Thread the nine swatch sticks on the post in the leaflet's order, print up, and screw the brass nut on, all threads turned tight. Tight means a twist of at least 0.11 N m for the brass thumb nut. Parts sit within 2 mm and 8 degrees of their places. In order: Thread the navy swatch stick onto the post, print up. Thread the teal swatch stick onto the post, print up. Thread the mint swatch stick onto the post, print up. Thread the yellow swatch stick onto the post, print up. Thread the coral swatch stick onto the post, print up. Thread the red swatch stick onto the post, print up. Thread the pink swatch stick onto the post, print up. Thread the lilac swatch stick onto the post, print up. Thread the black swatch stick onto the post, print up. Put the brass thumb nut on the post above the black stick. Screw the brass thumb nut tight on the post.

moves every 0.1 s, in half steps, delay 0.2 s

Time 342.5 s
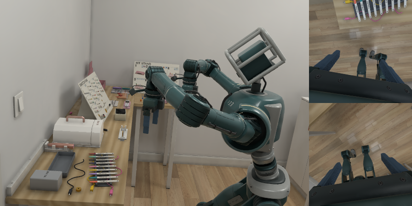C516 R550614622501600500529500596110e583569688 L505612543499600500529500596110e535569476

hold
B502501504
B506502513
B512505526
B518507539
B523509550
B527511559
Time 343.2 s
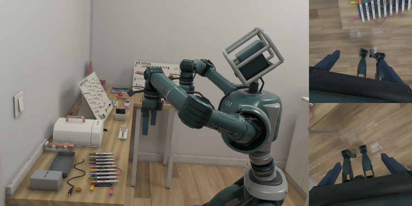C516 R543614617501600500524500597110e576569686 L503612536499600500523501597110e536569472

B529513566
B531514572
B533515574
B533515573
B532514570
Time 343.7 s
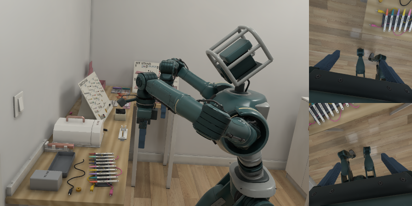C516 R517614594501600500499500600110e534569670 L498612505499600500499500600110e546569452

B529513566
B526511559
B522509549
B517507538
B511505526
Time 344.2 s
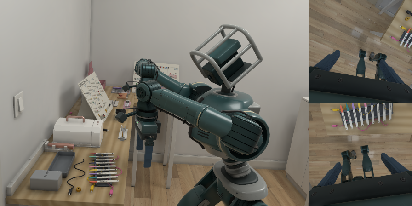C516 R497614563501600501474500597110e494569640 L501612473500600500474500596110e561569433

B506502514
hold
hold
hold
hold
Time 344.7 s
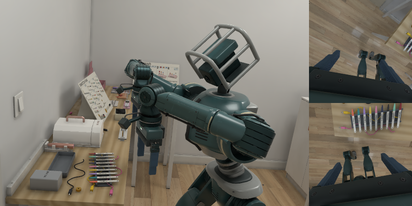C516 R493614555501600501468500595110e482569628 L503612465500600499467500594110e567569428

hold
hold
R487516509500502500460
R470534521498504502460
R453552533498504502460
R442564540500506500460
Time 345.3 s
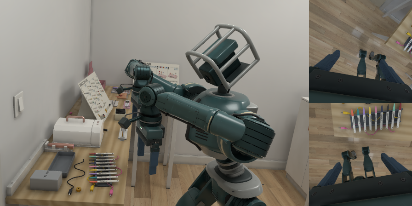C516 R493615556501600501468500595109e482570629 L504612465500600499467500594110e567569428

R438570545500506500460
R437572547500506500460
R437572547500506500460e515536543
R437572547500506502461
R436570545500506502500
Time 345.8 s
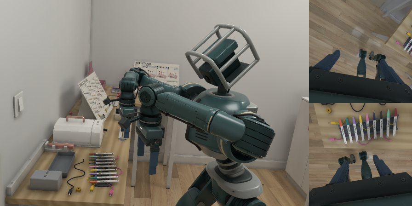C516 R477633567500600500473500596063e484583642 L503612465500600499467500594110e567569428

R438570545500508500500
R442570542500508500500
R452566537
R470556523500502502500
R487544507
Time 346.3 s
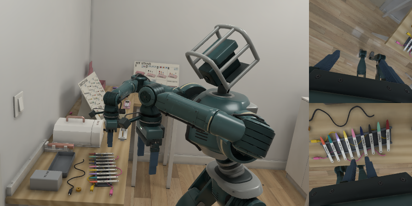C516 R462651578501600500479501598024e487592650 L503612465500600499467500594110e567569428

R496524500
hold
hold
hold
hold
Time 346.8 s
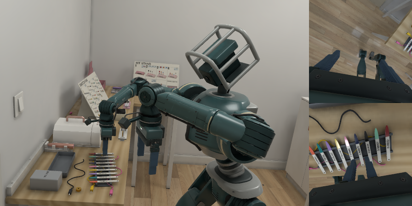C516 R457662583500600500480500598024e488596651 L503612465500600499467500594110e567569428

R496520498
R492540497e493508489
R489552495
R489552495500498500500
R494542497
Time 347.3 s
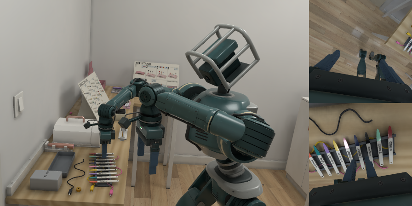C516 R456667582500600500480500598024e487597650 L503612465500600499467500594110e567569428

R498526498
R500512500
hold
hold
R500498500500500500476
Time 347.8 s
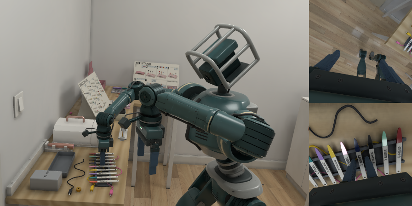C516 R454676582500600500479500598024e485600647 L503612465500600499467500594110e567569428

hold
hold
hold
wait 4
R500476502
R503450508500504500500
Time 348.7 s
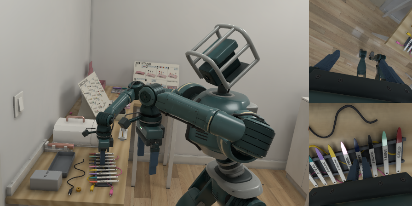C516 R454676582500600500479500598011e485600647 L503612465500600499467500594110e567569428

R511436531500516500500
R522436558500530500500
R531458583500542500500
R536482597500550498500
R537494603500552498500
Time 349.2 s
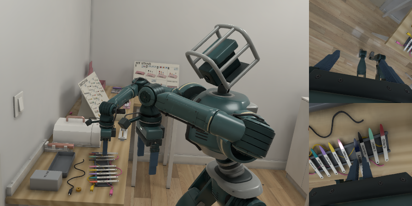C516 R457663588499600499491501600011e491596655 L503612465500600499467500594110e567569428

R536496607502554498500
R531498605502554500500
R527498606500554500500
R524496608500554498500
R520496609502552498500
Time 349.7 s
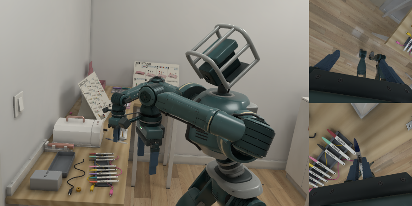C516 R467660616500600500540501591011e514597674 L503612465500600499467500594110e567569428

R514496609502554500500e581514524
R510496610500554500500e574514516
R504496610500552500500e557510510
R498496609502552500500e541504506
R496498609502552500500e530510503
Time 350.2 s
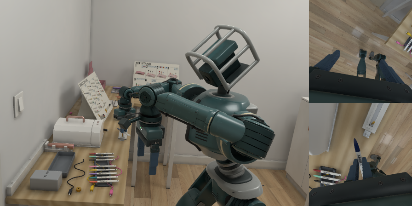C516 R472659646500600499581500559011e538600682 L503612465500600500467500594110e567570428

R493496605500552500500
R493500599500548500500
R495508585502540500500
R496522553502526502500
R498532520
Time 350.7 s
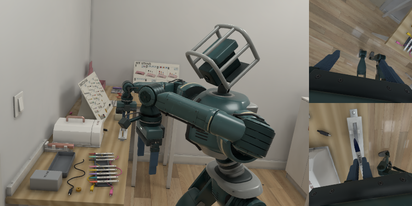C516 R471658675500600499599500514011e546601683 L503612465500600499467500594110e567569428

R498522504
R500508498500500500500
R500500498
hold
R498500500
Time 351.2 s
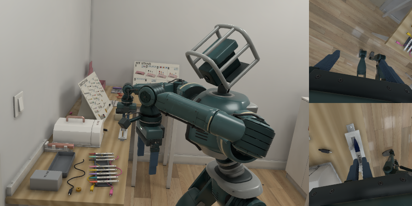C516 R471664683500600500600500503011e546601683 L503612465500600499467500594110e567569428

R490506499500498500500
R484512498
R486514498500498500500
R494512499
R500508500
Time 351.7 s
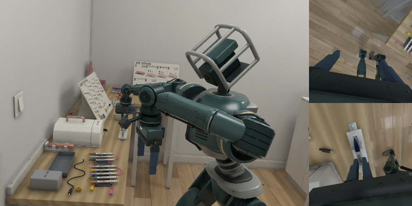C516 R469665682500600500600500503011e544600683 L503612465500600499467500594110e567569428

hold
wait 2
R500502500
R500504502
R500508502
R500512500
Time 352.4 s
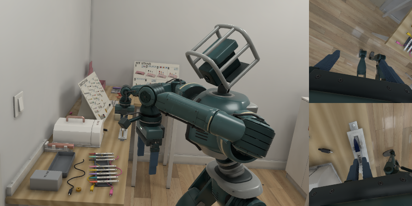C516 R468667682500600500600500504011e543600683 L503612465500600499467500594110e567569428

R500518500
R500526500
R500530500e494506499
R500530500e492506499
R500522500e492504499
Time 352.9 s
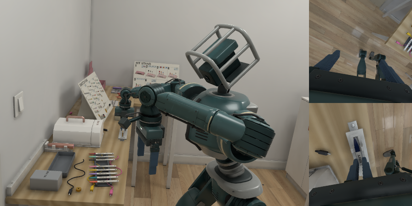C516 R469671683500600500600500504011e542600683 L503612465500600499467500594110e567569428

R500514500
hold
hold
hold
R500500500500500500513
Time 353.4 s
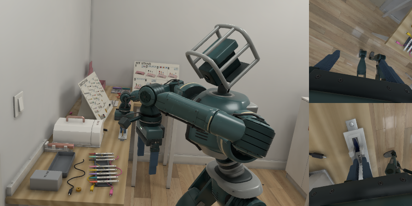C516 R468676682500600500600500504011e541601683 L503612465500600499467500594110e567569428

hold
hold
hold
R500488500
R500466500
R501444490500496500500
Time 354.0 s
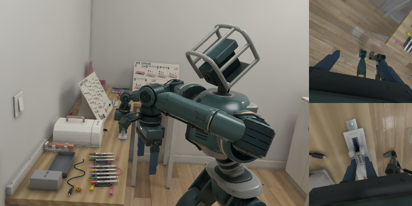C516 R468676683500600500600500504024e541601683 L503612465500600499467500594110e567569428

R501430470500488500500
R498442442500478500500
R495474414500468498500
R495496398500462498500e471502495
R494500392500460500500e469502495
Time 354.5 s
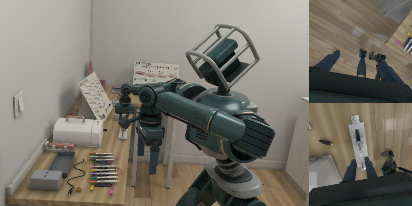C516 R468662676499600500599501513024e543600683 L504612465500600499467500594110e567569428

R495500394500460500500e459496492
R496500392500460500500e451492489
R496500392500460500500e444492486
R495500394498460500500
R495500394498460500500
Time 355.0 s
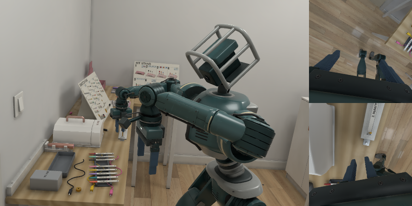C516 R467662647500600500587500549024e533599681 L503612465500600499467500594110e567569428

R494500392500460500500
R496500392500460500500
R496500392498460498500
R495500394498460500500e422486446 Le500500500
R495500394500460500500
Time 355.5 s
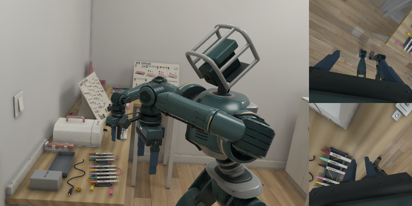C516 R465662617500600501563500578024e513597674 L503612465500600499467501594110e567569428

R495498394500460500500
R496500392498460500500
R496500392498460500500
R497500394500460500500
R497500394500462500500e448490411
